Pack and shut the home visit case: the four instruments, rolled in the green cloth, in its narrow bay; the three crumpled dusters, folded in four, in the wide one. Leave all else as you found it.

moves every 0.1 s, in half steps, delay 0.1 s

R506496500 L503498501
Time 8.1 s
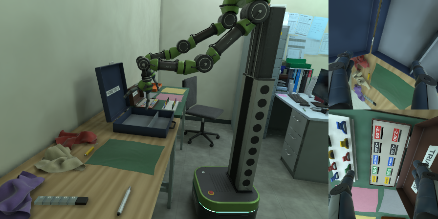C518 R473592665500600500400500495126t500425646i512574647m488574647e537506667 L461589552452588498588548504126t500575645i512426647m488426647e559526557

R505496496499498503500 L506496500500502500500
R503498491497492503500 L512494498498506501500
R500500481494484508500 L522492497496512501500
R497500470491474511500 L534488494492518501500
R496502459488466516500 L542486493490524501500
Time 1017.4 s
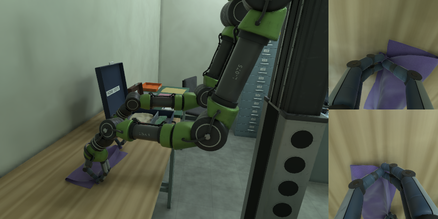C518 R449624485501600498599499484000t500494645i512503646m488503646e552558489 L440631422499600502401499511000t500506640i512494643m488494643e538559389

Lm500516493
L502506499
Li500516493
L502504499500500500500t500482490
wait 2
Lm500516492
hold
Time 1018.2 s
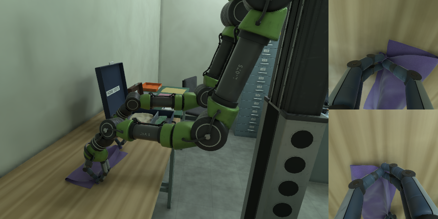C518 R449624486501600498599499484000t500494645i512503646m488503646e552558489 L440631422498600502401498511000t500506640i512494643m488494643e538559389

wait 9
L502500499
hold
L502494499i500516492
L502488499t500481490
L502480499
L502476499
L502474499t500481489i500517492m500517492
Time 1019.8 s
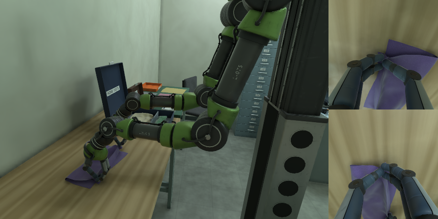C518 R449624486501600498599499484000t500494645i512503646m488503646e552558489 L440629422499600502401498511000t500506641i512494644m488494644e538559389

L502476499
L502482499
L502488499
Lm500518491
Lt500480489
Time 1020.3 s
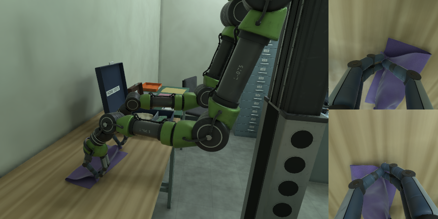C518 R449624485501600498599499484000t500494645i512503646m488503646e552558489 L440625422499600502401498511000t500506641i512494644m488494644e539559389

hold
Li500518491
L503498501t500480488
hold
R502498499 L502496499
R500496500 L500494500
R497490499501500502500 L497490499501502502500
R496484499501502504500 L494484500
R493478498 L490478501499502504500
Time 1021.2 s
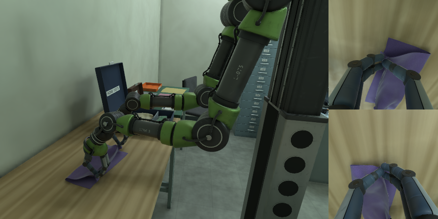C518 R449624485501600498599499484000t500494645i512503646m488503646e552558489 L440624422499600502401498511000t500506641i512494644m488494644e539559389

R494474500502502506500 L488472502499502504500
R491472499502502506500 L488468502500504506500
R491472499501502508500 L487468500
R491472499501502508500 L487470500501504504500
R491474499 L488472502501502504500
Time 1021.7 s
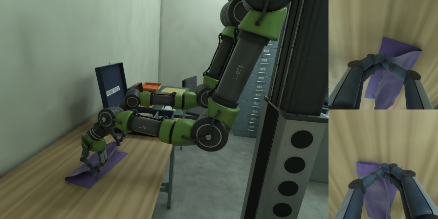C518 R447619485497600499598503483000t500494645i512503646m488503646e553558489 L437619423495600502401495513000t500506641i512494644m488494644e538559389

R494478500502500506500 L490476501501502504500
R496484499 L492480501
R498490501
R500494500
hold
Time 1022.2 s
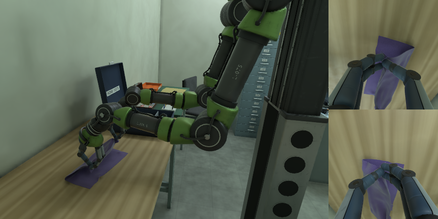C518 R446615485493600499598506482000t500494645i512503646m488503646e553558489 L435615423494600503401493514000t500506641i512494644m488494644e537559389

hold
hold
R500498500501502502500 L498496501
R498494501 L492494502501502502500
R492490501501504504500 L482490504501502504500
R487486500500504506500 L475486506502500506500
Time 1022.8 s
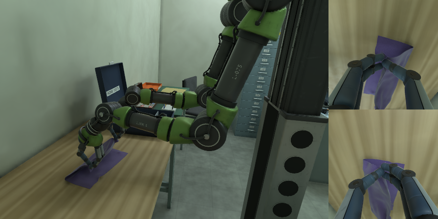C518 R445615485493600500598507482000t500494645i512503646m488503646e553558488 L434615423493600503401493514000t500506641i512494644m488494644e537559389

R482482502500506506500 L466482506502500508500
R478480503501506508500 L461480508502500508500
R476476503502508508500 L454478508503500510500
R475476502503508510500 L452476509503500510500
R475476502503508510500 L452476509503500510500
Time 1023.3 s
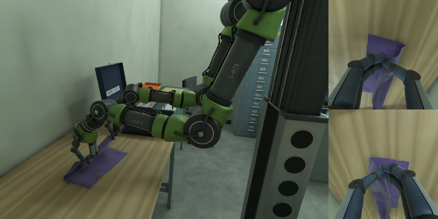C518 R441612486489599501597511478000t500494645i512503646m488503646e551558488 L427611424489599504402488515000t500506641i512494644m488494644e532557391

R475478502503508510500 L452476509505500509500
R475478502503508510500 L454476508505500509500
R475478502502508508500 L452476509505500509500
R471480503503506510500 L452480509503500510500
R468484504503506510500 L451482509501502510500
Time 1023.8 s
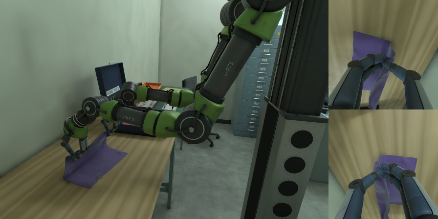C518 R436607486483598503595518473000t500494645i512503646m488503646e548557488 L417607426483598507403482514000t500506641i512494644m488494644e526555392

R462490506503504510500 L452488509501500510500
R456492508504502511500 L450492508502500512500
R452496509504500511500 L450496508502500512500
R452498509504500511500 L450498508502500512500
R458502507501500510500 L460504506501500510500
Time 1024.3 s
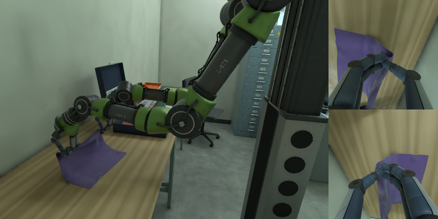C518 R427605487476597506593524471000t500494645i512503646m488503647e543555487 L406605428476597508404475514000t500506641i512494644m488494644e519552394

R470508503501500510500 L470508505503500510500
R489516497 L490516501
R506522492 L508520498502500506500
R523528486 L525526492501500502500
R532528483500500500500 L536530489
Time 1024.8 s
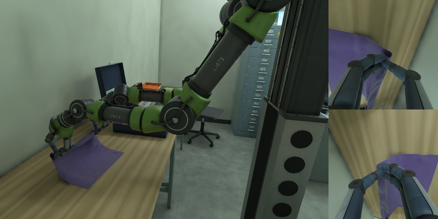C518 R421608488471595507591530472000t500494645i512503646m488503647e540554487 L400607429471595510406470514000t500506641i512494644m488494644e516550395

R540528481499500496500 L543528489499500496500
R544526480498500494500 L546526487498500494500
R546524479498500492500 L548524487498500492500
R546524481497500490500 L548524485499500490500
R547522483497500490500 L548522485499500490500
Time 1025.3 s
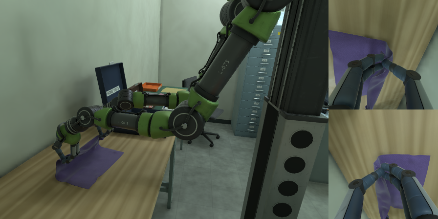C518 R429613484473596506592528471000t500494645i512503646m488503647e546556486 L408613427473596509405472514000t500506641i512494644m488494644e522554393

R547520483496500489500 L547520483498500488500
R549520482496500489500 L550520484498500488500
R549520482496500487500 L550520484498500486500
R545518484496500489500 L546518485498500488500
R540516487496500489500 L539516485498500488500
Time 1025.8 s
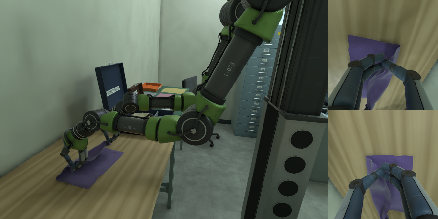C518 R438618480480598504594520471000t500494645i512503646m488503646e551558486 L418618424481598508403480514000t500506641i512494644m488494644e528556391

R531512490497500490500 L530512488
R521508493 L521508493498500494500
L513504496499500496500
R508502498
hold
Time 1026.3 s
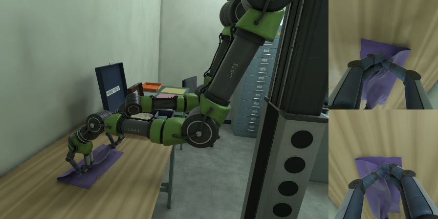C518 R444621478486599502595514471000t500494645i512503646m488503646e553558486 L424620421486599507402486514000t500506641i512494644m488494644e531557390

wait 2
R502498499499500498500 L504500499
R504500499 L506502498499500498500
R504502499499502496500 L510504497
R508506498499502496500 L511506494500500494500
R508508498498500494500 L515508493500500494500
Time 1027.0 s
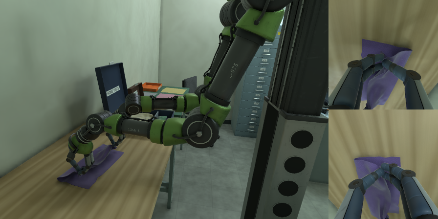C518 R444621478487599502595513470000t500494645i512503646m488503646e553558486 L424621421488599507402487514000t500506641i512494644m488494644e531557390

R511510496498500492500 L518508490499500492500
R511510496498500492500 L520510490498500492500
R511510496498500492500 L520510490498500492500
R510510497498500492500 L516510491499500492500
R510510497498500492500 L514510491499500492500
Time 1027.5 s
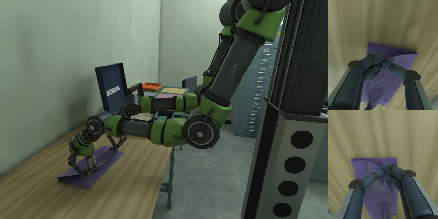C518 R446623477493600501595507470000t500494645i512503646m488503646e552558486 L428623419493600506401492514000t500506641i512494644m488494644e532557389

R508510499498500492500 L512512492499500492500
R508512499498500492500 L510512493498500492500
R509512501 L509512495498500494500
R509512501498500494500 L507510496498500494500
R509510501 L505510496
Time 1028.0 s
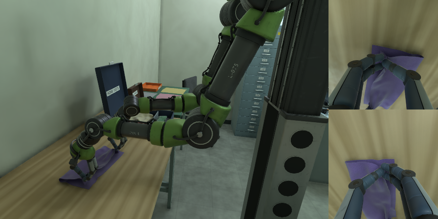C518 R448626477497600499595502470000t500494645i512503646m488503646e551558486 L430626418498600505401497514000t500506641i512494644m488494644e531557389

R509508501499500496500 L505508496501500496500
R507508502 L505508496
R508508504 L505506496
hold
hold
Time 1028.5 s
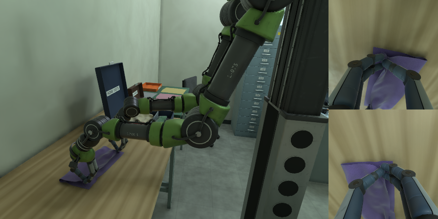C518 R449627477499600498595500470000t500494645i512503646m488503646e551558486 L430628417501600505401500514000t500506641i512494644m488494644e530557389

hold
R502502499
hold
hold
hold
hold
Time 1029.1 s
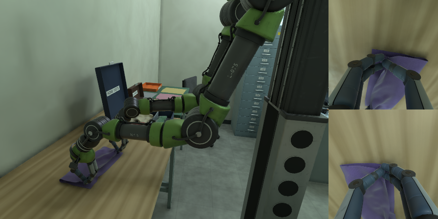C518 R449628478500600498595500470000t500494645i512503646m488503646e551558486 L431628417501600505401500514000t500506641i512494644m488494644e530557389

Rt500529481m500476486
Rt500520488i500487492m500485491 Lt500488494i500511495m500511495
Rt500500497i500504499m500503498 Lt500503501i500497500m500497500
Rt500486501i500515501m500515500 Lt500514504i500487502m500487502
Rt500484501i500517501m500517500 Lt500516504i500486502m500486502
Rt500483502i500516501m500517501 Lt500514504i500487502m500488502
Rt500493501i500508501m500508501 Lt500506501i500494501m500494501
Ri500502500m500502500 Li500498500m500498500
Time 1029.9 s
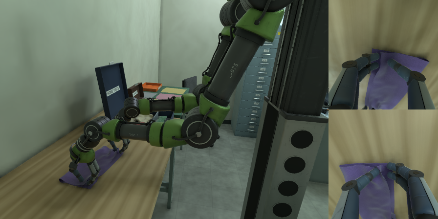C518 R449628478500600498595500470021t500480645i512518646m488518646e551558486 L431628417501600505401500514021t500520645i512481646m488482646e530557389

Rt500501500m500499500
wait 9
R504498501 L504498499
R506496500 L506496498
R508492499 L510492499500496500500
R512488498 L512488498500494500500
R514482498 L515482500498490501500
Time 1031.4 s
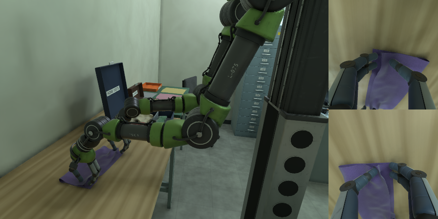C518 R450628478499600498595500470025t500478646i512521646m488520646e551558486 L431628416501600505401500514024t500521645i512480646m488480646e531557389

R518476498 L516478499500488500500
R521470502502500499500 L519470500498482501500
R525464507504500501500 L520464504500478500500
R529456512509502503500 L519456509498472501500
R532450515514502504500 L517450515498468501500
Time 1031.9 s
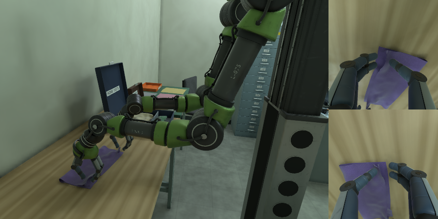C518 R453623478500600499595500470025t500478646i512521646m488520646e555559487 L434623416500600505400500504024t500521645i512480646m488480646e535558389

R535452518518504505500 L516450518498466501500
R533454519518502505500 L512454519497468499500
R526464517514502504500 L509464516497474499500
R518474511509502503500 L506474511497482499500
R511486507507502502500 L504484507
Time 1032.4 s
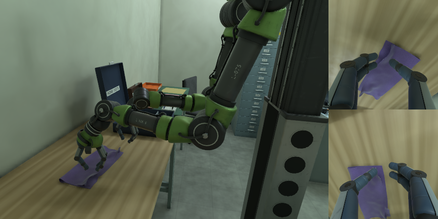C518 R459614481496599510595507469025t500478646i512521646m488520646e563560487 L437614420499600504402500483024t500521645i512480646m488480646e536558390

L503492503500496500500
hold
hold
hold
R502502499 L502504499
R502516499e498516501 L502516499e498516501
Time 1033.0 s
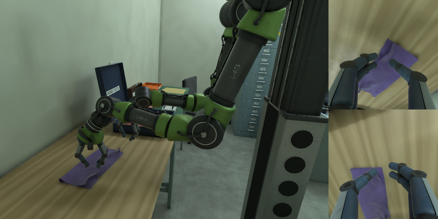C518 R460612482495599513594508468025t500478646i512521646m488520646e564561487 L437612420499600503402500479024t500521645i512480646m488480646e535558391

R502530499e498532501 L502530499e498532501
R502540499e498544501 L502540499e498544501
R502534499e498540501 L502534499e498538501
hold
hold
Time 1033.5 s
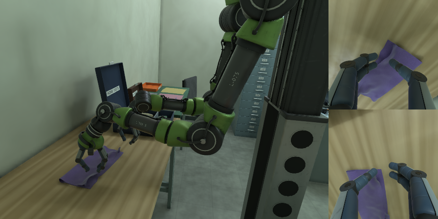C518 R460618482496599513594508468025t500478646i512521646m488520646e564566487 L437618420499600503402500479024t500521645i512480646m488480646e535564391

hold
hold
R505498503 L501500504500496500500t500507500i500494500m500493500
R508494504503500501500 L498500507500490500500t500515500i500485500m500485500
R514488510504500501500 L495498516500482500500t500522500i500477500m500478500
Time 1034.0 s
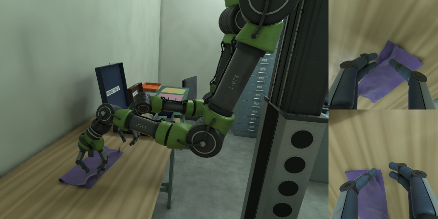C518 R460619482495599513594508468025t500478646i512521646m488520646e564567487 L437619420499600503402500478026t500522645i512479646m488479646e535565391

R519482515507502502500 L493498525500474500500t500526500i500473500m500473500
R525478519509502501500 L491496532497466499500t500528500i500472500m500472500
R528474523509504503500 L491498537497460499500t500527500i500475500m500475500
R531472524511502503500 L487498540497456499500t500520500i500480500m500480500
R534470527511504503500 L488498542497454499500
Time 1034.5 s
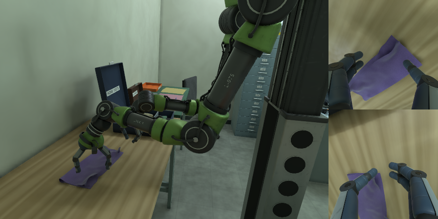C518 R464616485494598517594511468025t500478646i512521646m488520646e568568488 L436619425499600502408500461098t500559646i512443647m488443647e531563394

R533470525511504503500 L486496542499454498500
R533470525511504503500 L486496542499454498500
R533472525513504502500 L488498542499454498500
R533470525513504502500 L488500542497454499500
R533472525513504502500 L491502543499454498500
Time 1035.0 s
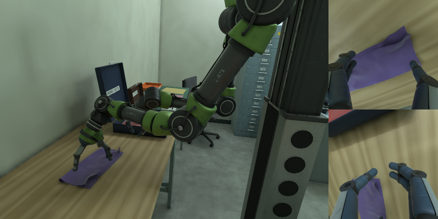C518 R470610491493597525593515466025t500478646i512521646m488520646e574568490 L433619434500600501425501434121t500570646i512431647m488431647e521558402

R535474525513504502500 L491504543499454498500
R538480526513504502500 L493508544500454500500
R539482525514504504500 L496510545500454500500
R541486525514504504500 L497512543500456500500
R541488525514504504500 L498512540500458500500
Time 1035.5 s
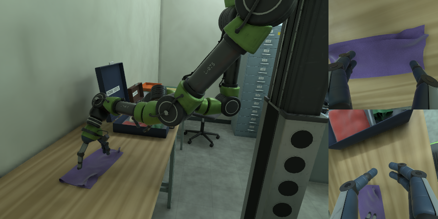C518 R477605496492594534592520466025t500478646i512521646m488520646e581568491 L431620443500600501450501413121t500570646i512431647m488431647e511550412

R539490523513504502500 L498516534500466500500
R534490521511504503500 L499516523500474500500
R528492514509504501500 L500514515500484500500
R519494509 L502510506
L503506501
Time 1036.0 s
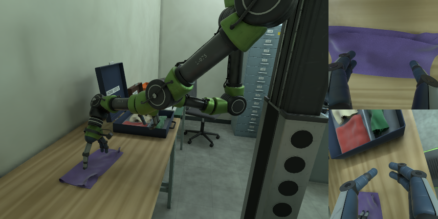C518 R484603501491590542590525465025t500478646i512521646m488520646e588568493 L430624449500600501471501404121t500570646i512431647m488431647e503540420

hold
hold
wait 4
R503500497 L503498497
hold
hold
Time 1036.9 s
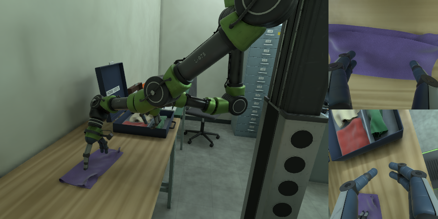C518 R485603502491590543590526465025t500478646i512521646m488520646e589568493 L430625450500600501473501404121t500570646i512431647m488431647e502538420

R501498497
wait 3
L502502499
L502508499
L502512499
L503514497
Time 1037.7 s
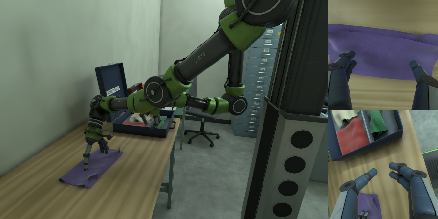C518 R485603501491590543590525465025t500478646i512521646m488520646e589568493 L430625450500600501473501404121t500570646i512431647m488431647e501538421

L503512497
L501510497
L504508499
L504506499
L504502499
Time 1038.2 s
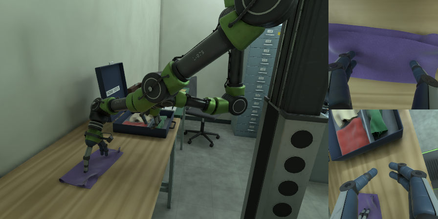C518 R485603501491590543590526465025t500478646i512521646m488520646e589568493 L430628450500600501473501404121t500570646i512431647m488431647e499535422

hold
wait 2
L501498497
L503500497
L503502497
L503504497
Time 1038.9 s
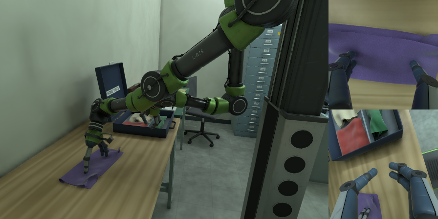C518 R485603501491590543590525465025t500478646i512521646m488520646e589568493 L430629450500600501473501404121t500570646i512431647m488431647e499534422

hold
L502504499
L504504499
L504504499
hold
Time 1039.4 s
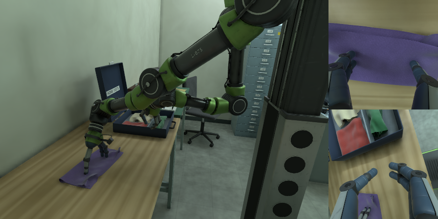C518 R485603501491590543590526465025t500478646i512521646m488520646e589568493 L430630450500600501473501404122t500570646i512431647m488431647e497531424

hold
Lt500499500
Li500500499
Lm500500499
hold
Lm500499499
hold
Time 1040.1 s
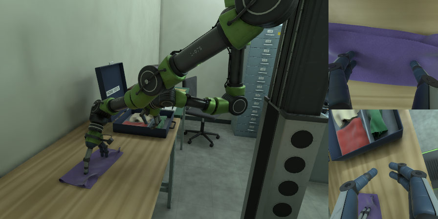C518 R485603501491590543590526465025t500478646i512521646m488520646e589568493 L430630450500600500473500404122t500571645i512431646m488431646e496530424

L505502496502502499500
L508500498502506499500t500498500
L511502496502514499500i500500501m500500501
L514502498502520499500
L518502498500526500500t500498501i500500501
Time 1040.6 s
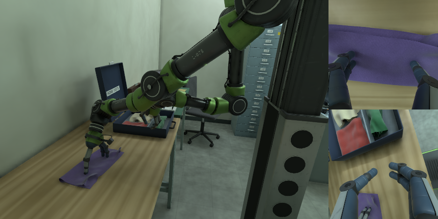C518 R485603501491590543590525465025t500478646i512521646m488520646e589568493 L430630450500600501469501405123t500570645i512430646m488430646e499534423

L520502498500528500500
L520502498500530500500
L520504498500530500500m500501500
L520504498500532500500
L520504498500532500500t500498501i500501500
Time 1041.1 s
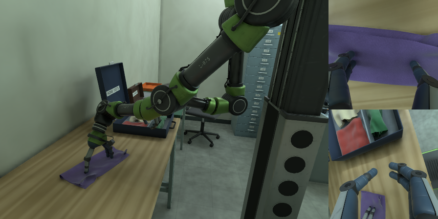C518 R485603501491590543590525465025t500478646i512521646m488520646e589568493 L433630450500600501451501413122t500570645i512430647m488431647e507544418

L520504498502532499500
L520504498502532499500i500502500
L520504498500532500500
L520504498500532500500
L520504498500532500500
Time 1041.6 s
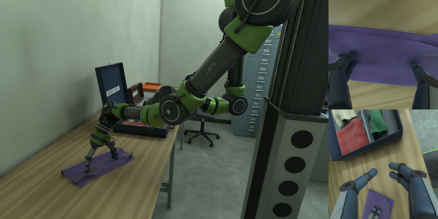C518 R485603501491590543590526465025t500478646i512521646m488520646e589568493 L437630450500600501432501427122t500571645i512432646m488431647e516552413

L520504498502532499500
L522504497502532499500
L522502497502532499500t500497502i500500501
L522504497500532500500
L521504500500532500500
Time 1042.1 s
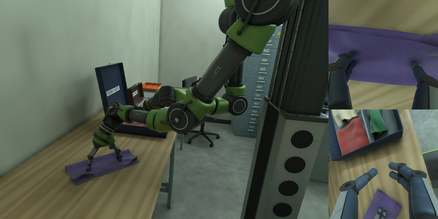C518 R485603501491590543590526465025t500478646i512521646m488520646e589568493 L440630450500600501419501441122t500571646i512431647m488431647e521556409

L521504500499532498500t500496501
L520504498499530498500t500497501m500502501
L520504498501530497500t500494501i500505501m500505501
L520504498502530499500t500490503i500508502m500509502
L520504498502532499500i500508502
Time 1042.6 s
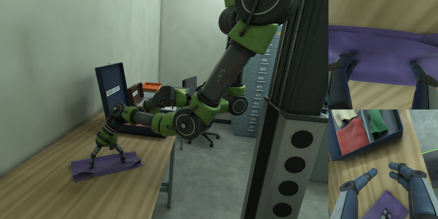C518 R485603501491590543590525465025t500478646i512521646m488520646e589568493 L443630450501600501409501459119t500569646i512432647m488434647e527559406

L520504498500532500500t500493502i500505501m500505501
L522506497499532498500t500498500i500501500m500501500
L522506497499532498500t500500499i500499499m500498499
L522506495499532498500t500502499i500498499m500497499
L520504496500532500500i500498499
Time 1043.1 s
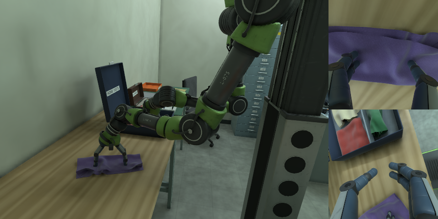C518 R485603501491590543590526465025t500478646i512521646m488520646e589568493 L447630450501600500402501480111t500566647i512437648m488438648e531562402

L520504496500532500500
L520502498502532499500
L520504498500532500500t500499500i500499500
L520504498499530498500t500500499m500499500
L518504498500528500500
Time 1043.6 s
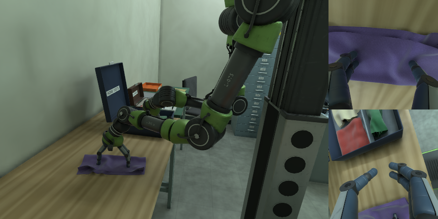C518 R485603501491590543590526465025t500478646i512521646m488520646e589568493 L450630450500600500400500501115t500568646i512435647m488437647e536564398

L516504497500524500500
L514502498500518500500
L510502497500512500500
hold
hold
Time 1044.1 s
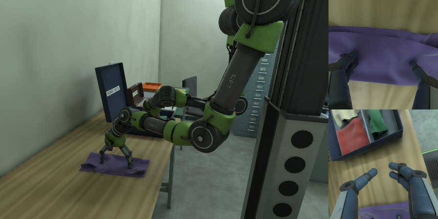C518 R485603501491590543590526465025t500478646i512521646m488520646e589568493 L452630450501600500401501515116t500568645i512434647m488436647e538565396

L503504497500502500500
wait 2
R499500496 L503498497
R497502490500498500500 L503494497500500500500
R493506483497496499500 L505488494
R489508478496494499500 L503480495502500499500
